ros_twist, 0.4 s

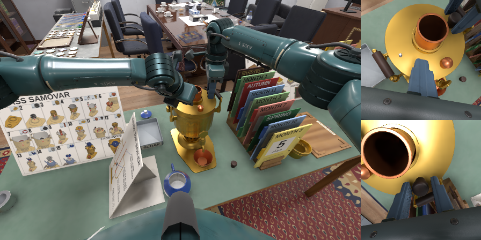R 618 -112 257, 1 0 -100, 100 -2 1, 32. L 546 -16 273, 53 -29 -79, -48 -88 0, 0. Base. Head 0 45. Camera 111 0 612, 71 0 -70, 0 -100 0

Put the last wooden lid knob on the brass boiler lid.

right_twist: {linear: {x: 0.000, y: 0.000, z: 0.004}, angular: {x: 0.00, y: 0.00, z: 1.58}}
right_gripper: {position: 0.032}
left_twist: {linear: {x: 0.000, y: 0.000, z: 0.000}, angular: {x: 0.00, y: 0.00, z: 0.00}}
left_gripper: {position: 0.000}
cmd_vel: {linear: {x: 0.000, y: 0.000}, angular: {z: 0.000}}
head: {pan: 0.00, tilt: 0.00}
